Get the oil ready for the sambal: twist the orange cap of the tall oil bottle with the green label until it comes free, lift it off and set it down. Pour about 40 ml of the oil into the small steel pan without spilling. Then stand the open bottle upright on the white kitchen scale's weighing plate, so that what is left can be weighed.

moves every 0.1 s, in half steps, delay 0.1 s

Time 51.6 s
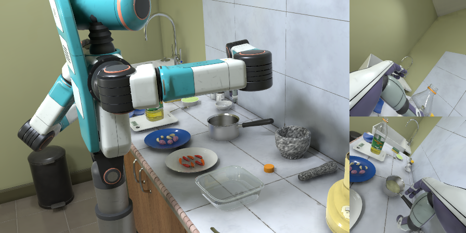C521 R546625619500600500508500600055t515512622i524583623m506583623r491532579l482532570e545570513 L434622703592504540538526411093t515510622i521396619m504395623r487394620l471398598e367634588

hold
hold
hold
hold
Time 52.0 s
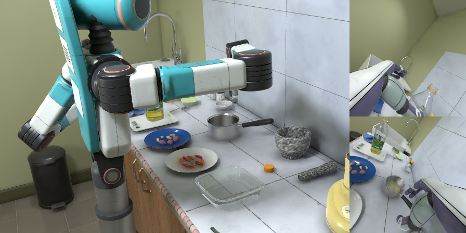C521 R546625619500600500508500600055t515512622i524583623m506583623r491532579l482532570e545570513 L434622703592504540538526411093t515510622i521396619m504395623r487394620l471398598e367634588

hold
hold
hold
hold
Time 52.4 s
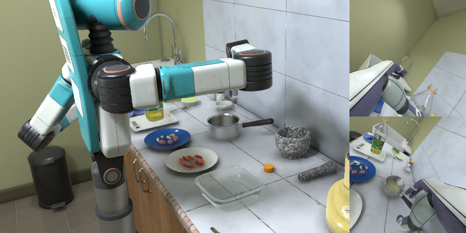C521 R546625619500600500508500600055t515512622i524583623m506583623r491532579l482532570e545570513 L434622703592504540538526411093t515510622i521396619m504395623r487394620l471398598e368634588

hold
hold
hold
R498498499
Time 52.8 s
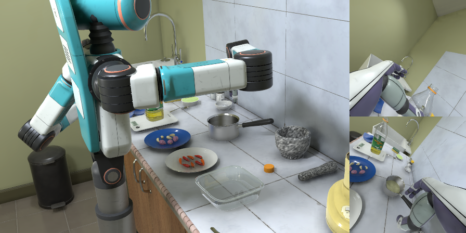C521 R546625619500600500508500600055t515512622i524583623m506583623r491532579l482532570e545570513 L434622703591504540538526411093t515510622i521396619m504395623r487394620l471398598e367634588

L500498500
